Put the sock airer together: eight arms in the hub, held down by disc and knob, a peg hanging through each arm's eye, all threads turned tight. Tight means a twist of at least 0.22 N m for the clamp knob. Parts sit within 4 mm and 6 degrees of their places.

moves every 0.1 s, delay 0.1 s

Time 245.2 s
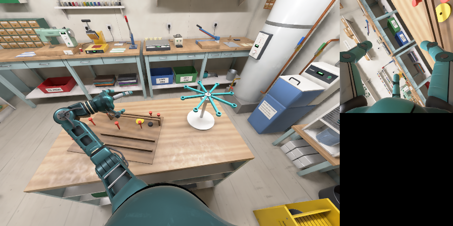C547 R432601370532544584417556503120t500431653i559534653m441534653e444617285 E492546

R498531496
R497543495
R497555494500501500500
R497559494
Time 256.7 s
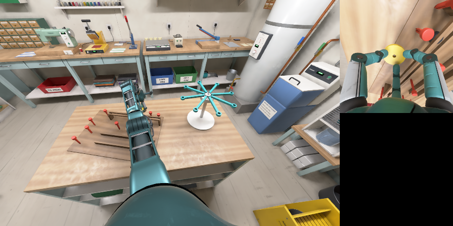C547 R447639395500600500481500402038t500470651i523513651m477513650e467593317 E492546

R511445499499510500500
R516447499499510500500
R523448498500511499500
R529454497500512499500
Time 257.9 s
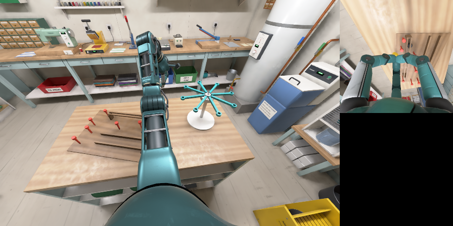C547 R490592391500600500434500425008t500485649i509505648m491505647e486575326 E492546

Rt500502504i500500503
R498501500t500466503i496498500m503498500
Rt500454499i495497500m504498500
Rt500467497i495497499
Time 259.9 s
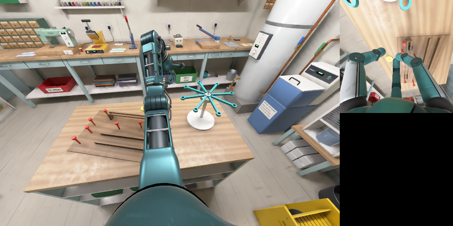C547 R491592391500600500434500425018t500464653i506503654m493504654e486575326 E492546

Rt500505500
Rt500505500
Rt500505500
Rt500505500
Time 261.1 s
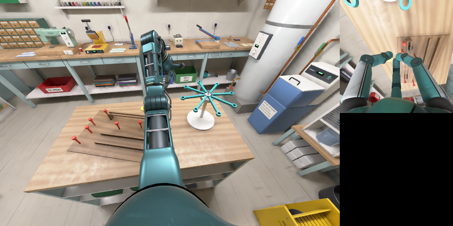C547 R491592391500600500434500425005t500483653i506504654m493504654e486575326 E492546

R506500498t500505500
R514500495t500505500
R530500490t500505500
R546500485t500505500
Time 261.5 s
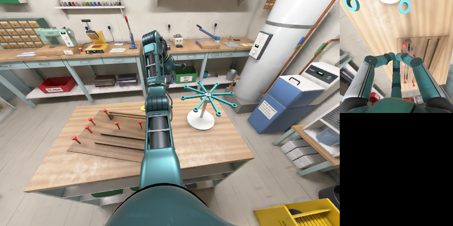C547 R496592390500600500434500425001t500489653i506504654m493504654e490578326 E492546

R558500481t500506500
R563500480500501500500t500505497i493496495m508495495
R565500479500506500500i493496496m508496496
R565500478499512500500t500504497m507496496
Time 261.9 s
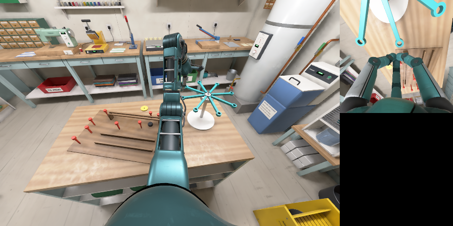C547 R517592383500600501433501425000t500492654i506504654m493504654e502583325 E492546

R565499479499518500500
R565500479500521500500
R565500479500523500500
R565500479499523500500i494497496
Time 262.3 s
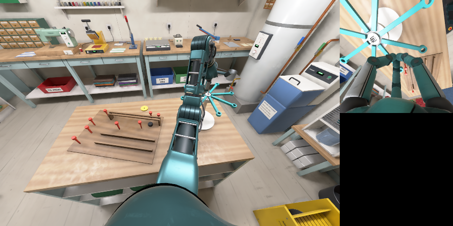C547 R545592374500600500418500443000t500492653i506504654m493504654e519585322 E492546

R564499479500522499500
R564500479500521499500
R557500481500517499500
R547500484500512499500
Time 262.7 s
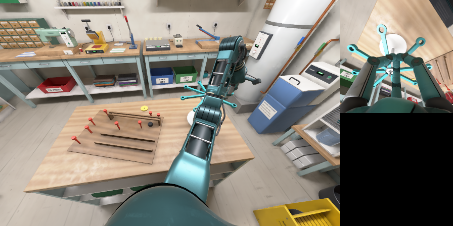C547 R576592364500600500403500476000t500492653i506504653m493504653e538578316 E492546

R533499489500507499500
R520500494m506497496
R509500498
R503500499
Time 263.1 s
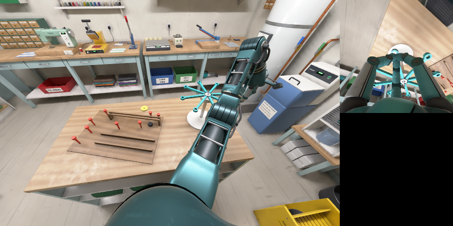C547 R589592360500600500401500485000t500492653i506504653m493504653e543575313 E492546

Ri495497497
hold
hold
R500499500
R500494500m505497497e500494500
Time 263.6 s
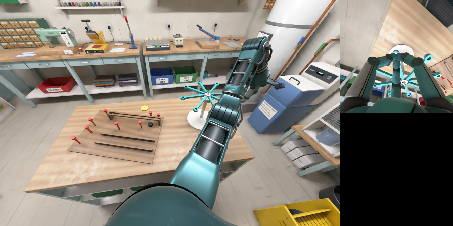C547 R589592360500600500401500485000t500492652i506504653m493504653e543575313 E492546

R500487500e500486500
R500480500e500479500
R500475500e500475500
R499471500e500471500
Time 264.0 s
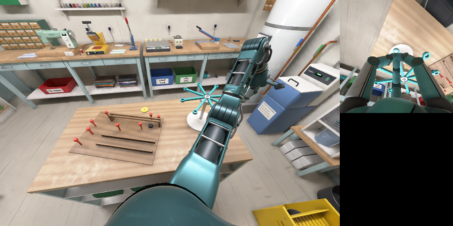C547 R589592360500600500401500485000t500492652i506504653m493504653e543574313 E492546

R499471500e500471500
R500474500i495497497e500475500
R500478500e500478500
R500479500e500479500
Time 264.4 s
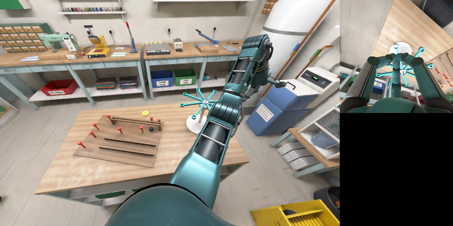C547 R589590360500600500401500485000t500492652i506504653m493504653e543573313 E492546

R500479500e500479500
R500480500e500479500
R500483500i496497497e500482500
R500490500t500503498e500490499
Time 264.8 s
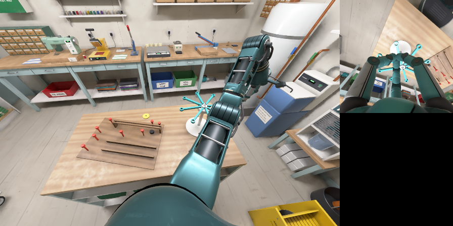C547 R589591360500600500401500485000t500492652i506504653m493504653e543573313 E492546

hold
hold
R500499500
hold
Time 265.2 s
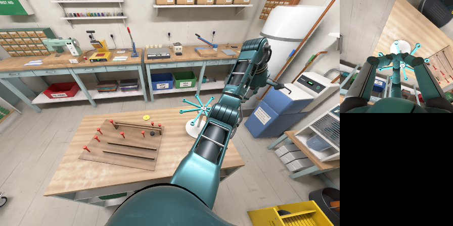C547 R589592360500600500401500485000t500492652i507504653m493504653e543575313 E492546

hold
Rt500504499 B500500501
B500500505
B500500512
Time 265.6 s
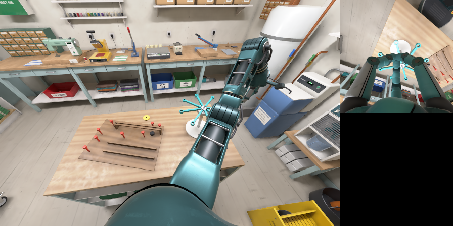C547 R589592360500600500401500485000t500492653i507504653m493504653e543575313 E492546

B500500519
B500500526
R498500500m504497497 B500500532
B500500539
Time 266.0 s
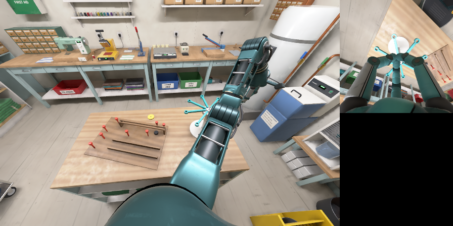C547 R589592360500600500401500485000t500492653i507504653m493504653e544575313 E492546

R499500501 B500500544
R499499501 B500500549
B500500554
B500500560
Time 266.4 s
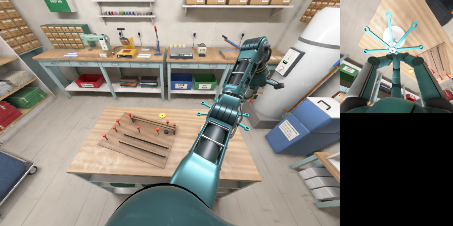C547 R589592360500600500401500485000t500492653i507504653m493504653e543575313 E492546

B500500565
R499500500 B500500569
B500500573
B500500577
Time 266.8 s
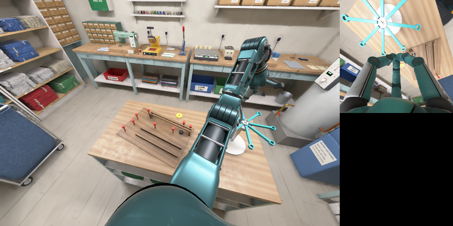C547 R589592360500600500401500485000t500492653i507504653m493504653e545575312 E492546

Rt500503498 B500500580
B500500582
B501500584
R499499500 B501500586
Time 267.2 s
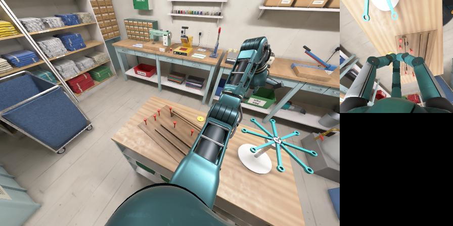C547 R589592360500600500401500485000t500492652i507504653m493504653e543575313 E492546

B500500586
B500500587
B500500587
B500500586
